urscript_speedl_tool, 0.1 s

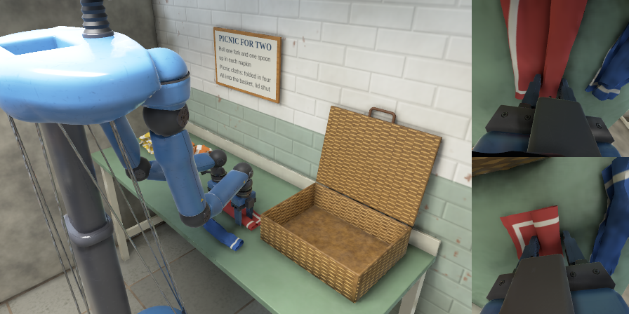R 7 933 1216, 0 100 0, -75 0 -66, 50. L -94 933 1331, 0 100 1, -75 1 -66, 38. Base. Camera 1772, -1 47 88, 100 3 0

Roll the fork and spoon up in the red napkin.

speedl(in_tool([0.000, -0.001, -0.013, 0.00, 0.00, 0.00]), a=5) # right
rq_move(119) # right
speedl(in_tool([-0.003, 0.003, -0.014, 0.00, 0.00, 0.00]), a=5) # left
rq_move(151) # left
set_base([0.000, 0.000, 0.00])
